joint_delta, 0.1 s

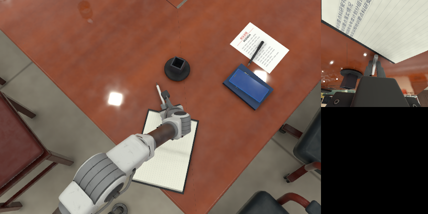R joints -2 71 -5 65 55 41 75, 689 107 24, 24 47 -85, -89 45 0, 11. Torso joints 316. Camera 443 -104 1068, 21 20 -96, 69 -72 0

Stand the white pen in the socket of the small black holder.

R483458482517478516521489
